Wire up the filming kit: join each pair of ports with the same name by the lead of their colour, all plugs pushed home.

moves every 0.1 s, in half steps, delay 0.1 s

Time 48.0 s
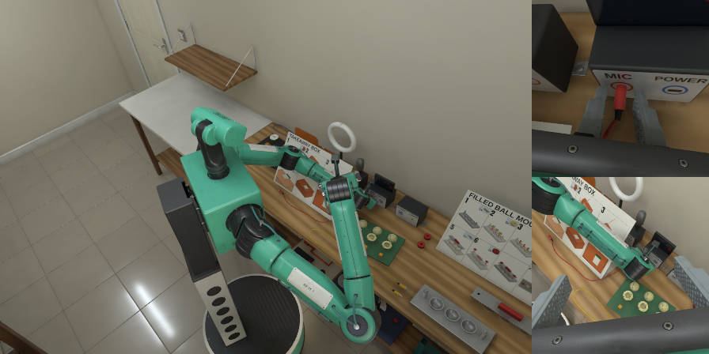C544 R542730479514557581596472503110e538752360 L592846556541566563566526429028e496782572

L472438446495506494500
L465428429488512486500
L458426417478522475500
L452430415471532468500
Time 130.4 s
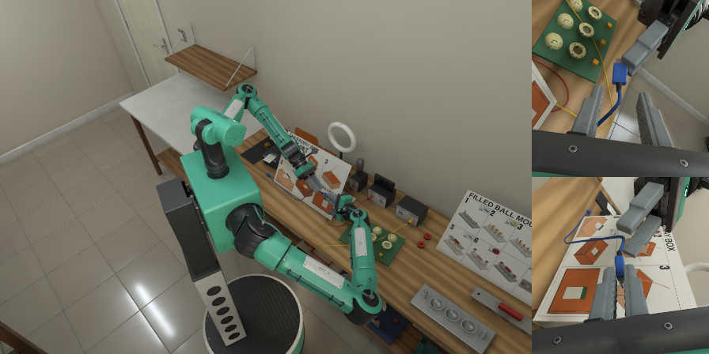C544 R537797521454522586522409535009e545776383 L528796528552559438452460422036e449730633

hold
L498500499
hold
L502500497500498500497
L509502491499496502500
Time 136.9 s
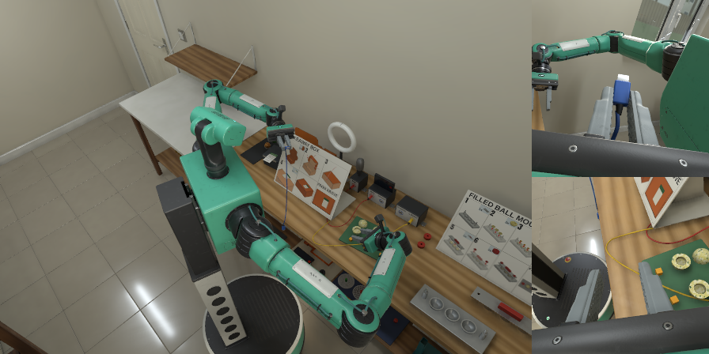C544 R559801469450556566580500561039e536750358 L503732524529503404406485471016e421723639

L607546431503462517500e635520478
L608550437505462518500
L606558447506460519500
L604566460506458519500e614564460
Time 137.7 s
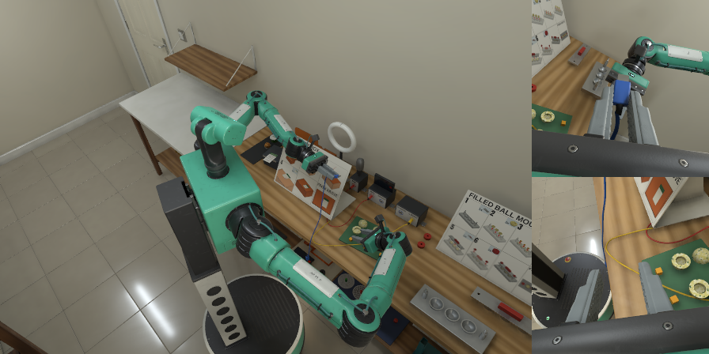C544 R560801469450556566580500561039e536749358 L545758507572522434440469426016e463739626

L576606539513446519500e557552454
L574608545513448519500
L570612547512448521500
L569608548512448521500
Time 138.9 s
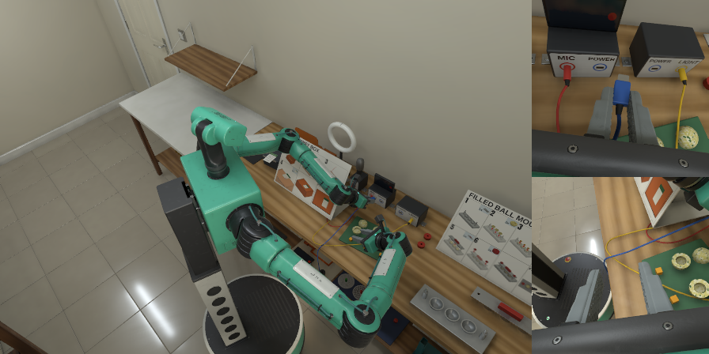C544 R560801469450556566580500561039e536750357 L589826533570562537552492415016e495770585

L521580532506474509500
L512556521
L505530511
hold
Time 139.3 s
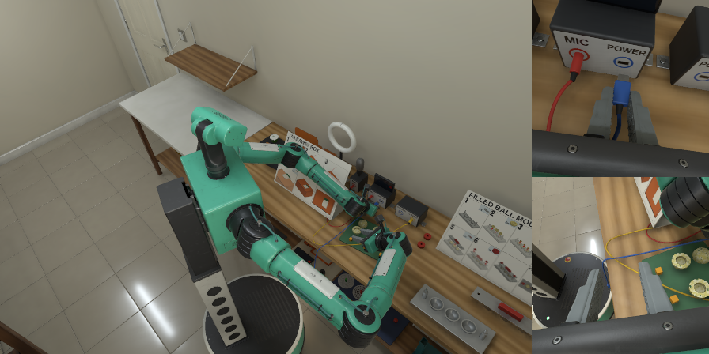C544 R560801469450556566580500561039e536750358 L595844540556564552568500427016e498778571

L497502500
hold
L497498500
hold
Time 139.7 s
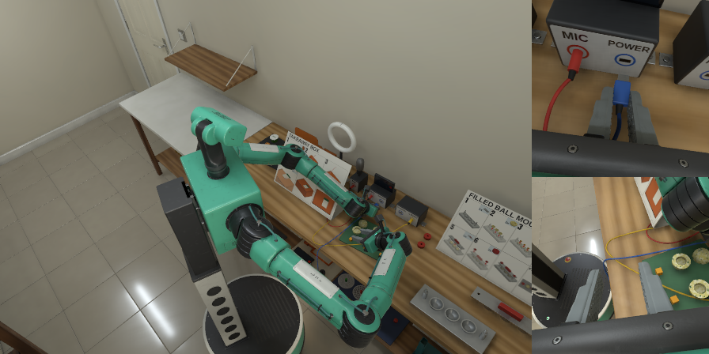C544 R559801469450556566580500561039e536750357 L595846540556564552568500427016e498779570

hold
hold
hold
hold
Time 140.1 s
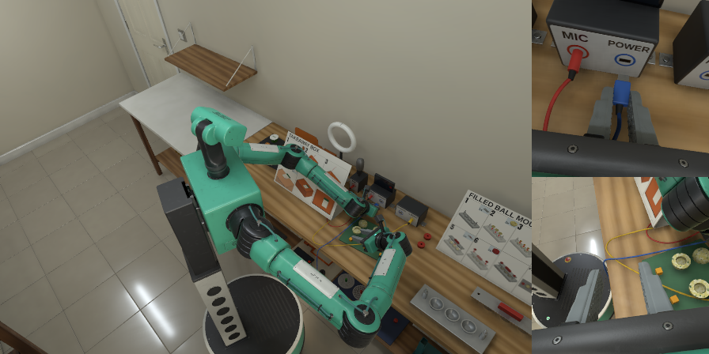C544 R559801469450556566580500561039e536750357 L595845540556564552568500427016e498779570

hold
hold
hold
hold
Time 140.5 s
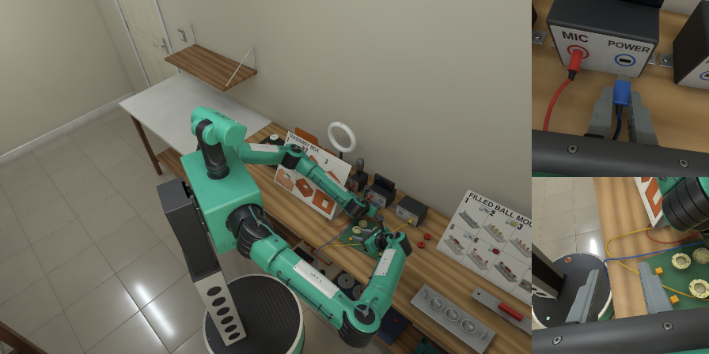C544 R559801469450556566580500561039e536750357 L595845540556564552568500427016e498779570

hold
hold
hold
hold
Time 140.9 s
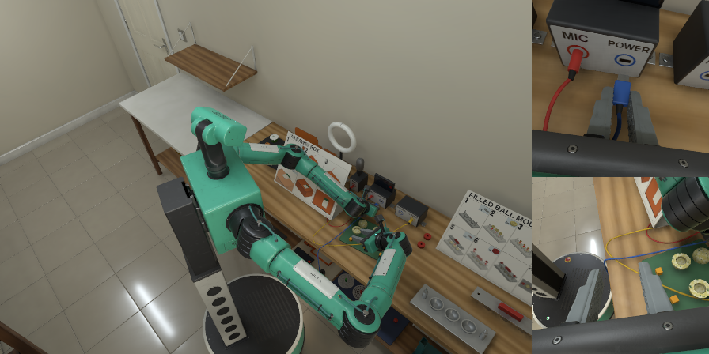C544 R559801469450556566580500561039e536750358 L595845540556564552568500427016e498779570

hold
hold
hold
hold
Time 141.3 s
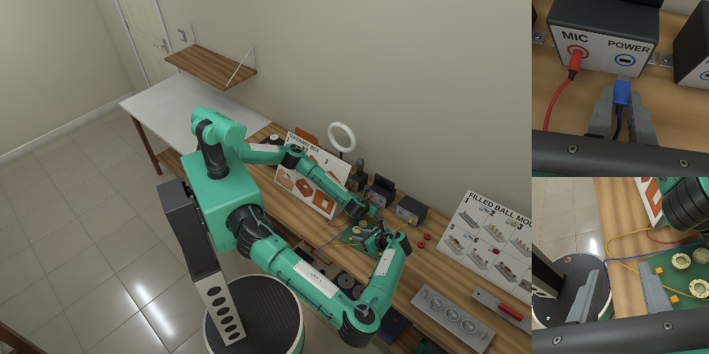C544 R559801469450556566580500561039e536750357 L595845540556564552568500427016e498779570

hold
hold
hold
hold
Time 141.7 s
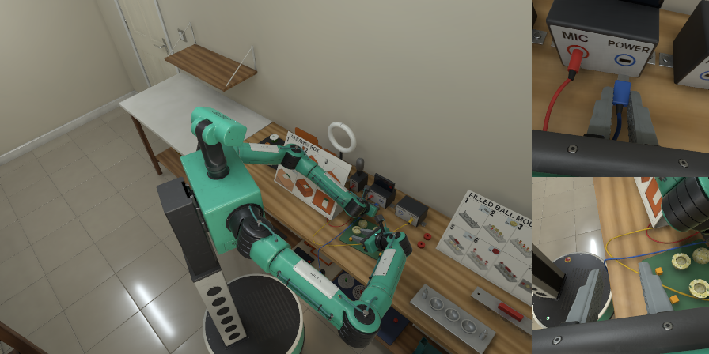C544 R559801469450556566580500561039e536750357 L595845540556564552568500427016e498779570

hold
hold
hold
hold
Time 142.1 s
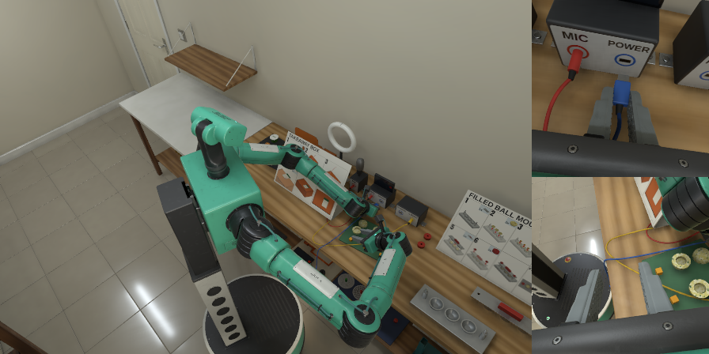C544 R559801469450556566580500561039e536750357 L595845540556564552568500427016e498779570

hold
hold
hold
L499498502
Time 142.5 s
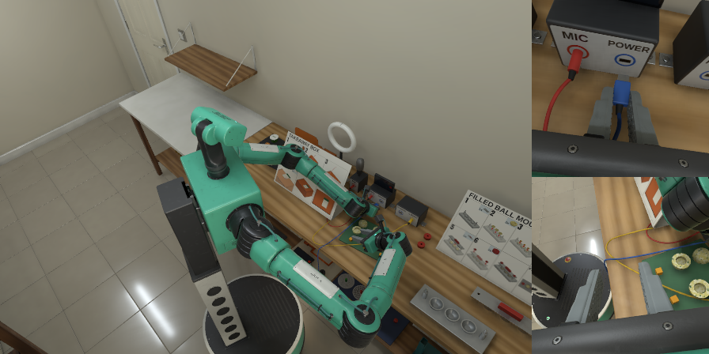C544 R559801469450556566580500561039e536750357 L595845540556564552568500427016e498779570

L502498504
L504500505
L503500507
L503500507500498500500
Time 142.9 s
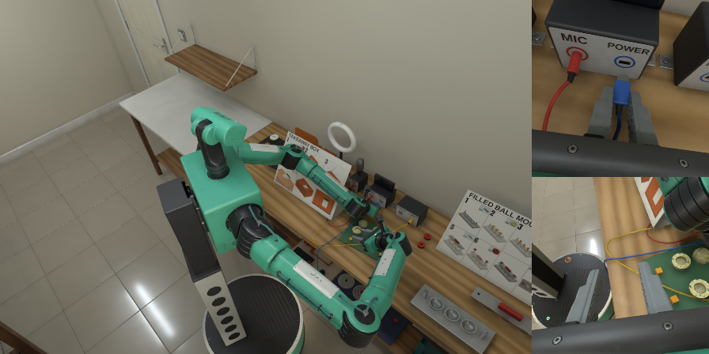C544 R559801469450556566580500561039e536750357 L596846541556564552568500427016e498779570

L504498508
L505500506
L505500506
L504498508
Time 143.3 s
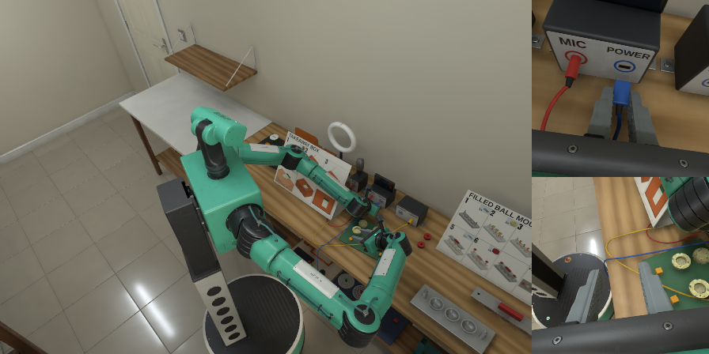C544 R559801469450556566580500561039e536750357 L598846542556564553569500427016e499779569

L504498508
L505498511e506492495
L506498509
L508496510
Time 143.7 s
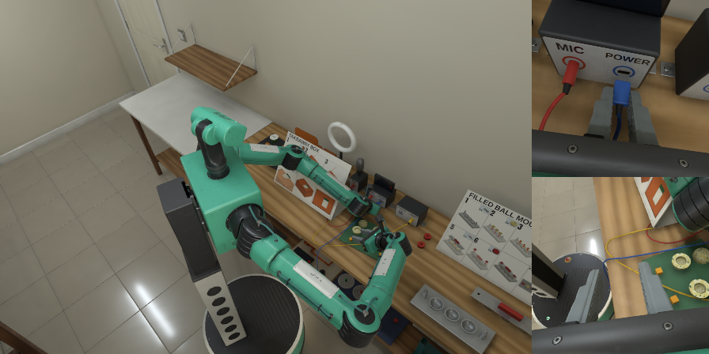C544 R559801469450556566580500561039e536750358 L599846544556564553569500427016e499778568

L506496509
L508498510
L510498514
L513498516
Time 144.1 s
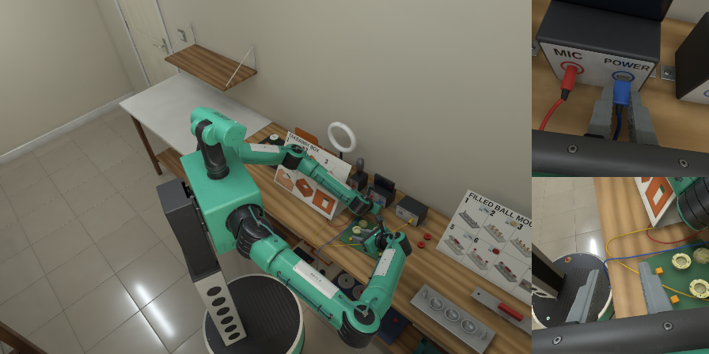C544 R559801469450556566580500561039e536750357 L600846544555565552569500427016e500777568

L515498518
L516498519
L515498518
L499498502
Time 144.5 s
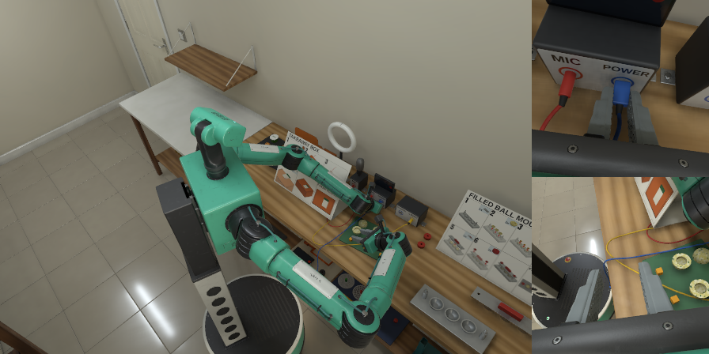C544 R559801469450556566580500561039e536750358 L601846546555565552569500427016e500777567

hold
hold
hold
hold
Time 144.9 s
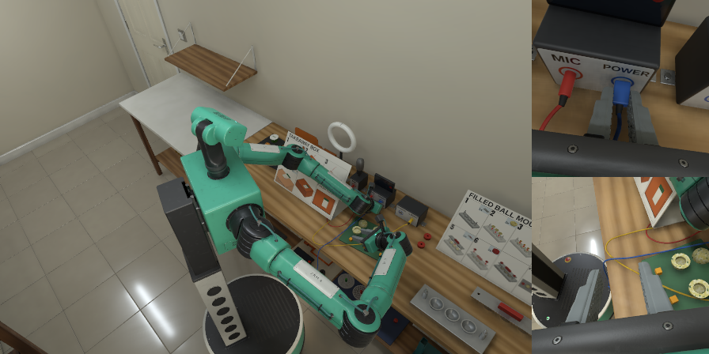C544 R560801469450556566580500561039e536750358 L601847546556564553569500427016e500777568

hold
L496498502
L494498501
hold
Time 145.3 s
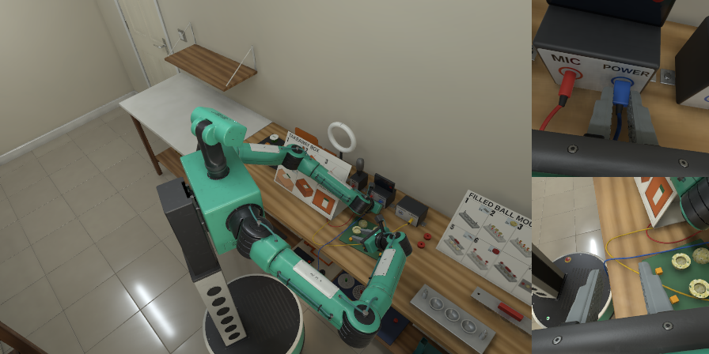C544 R560801469450556566580500561039e536750358 L601847546556564553569500427016e500777568

L494498498
hold
hold
hold
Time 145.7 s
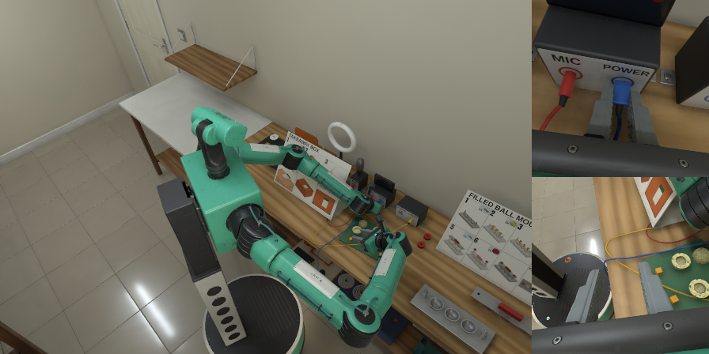C544 R560801469450556566580500561039e536750357 L601847546556564553569500427016e499777568

hold
hold
hold
hold
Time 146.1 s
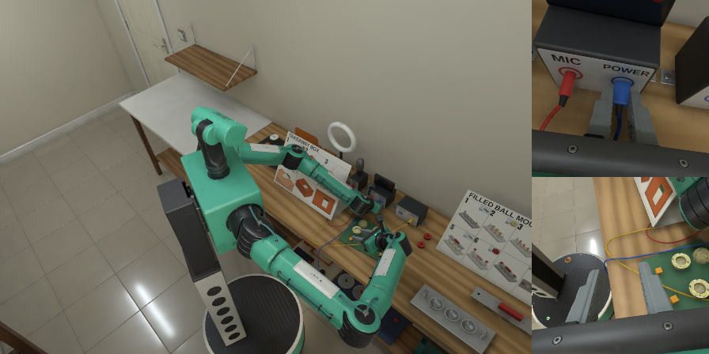C544 R560801469450556566580500561039e536750357 L601847546556564553569500427016e499777568

hold
hold
L497496500500500500500
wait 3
R487506505495512511500 L497498500500500500517
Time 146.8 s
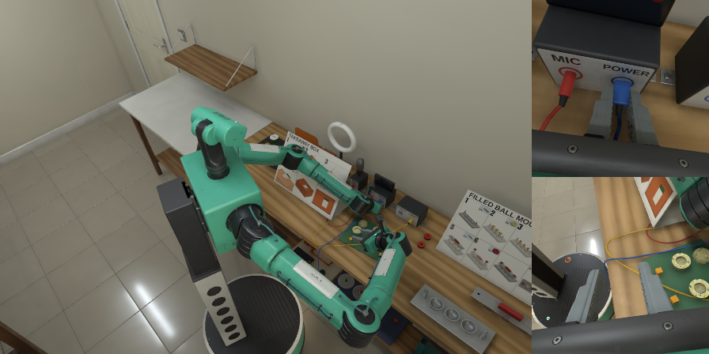C544 R559801469450556566580500561039e536750357 L601847546556564553568500427016e499777568

R474516509489526522500 L494494498
R462528512484542537500 L484480488
R456532518480550549500 L469462478
R451536521477554557500 L453444467500504500500
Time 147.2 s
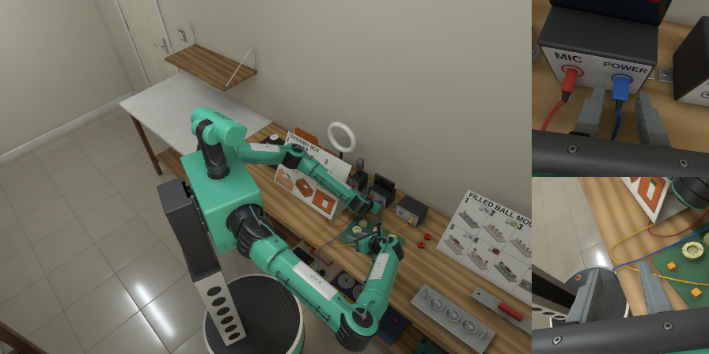C544 R553807471455551573589527536039e533751355 L598843543556564552568500427033e499776570

R451538521476554562500 L439436457498510499500
R451540521475552563500 L429440452500520497500
R451540521475552563500 L421448452501528498500
R450540519475550563500e502502501 L416454456501532498500
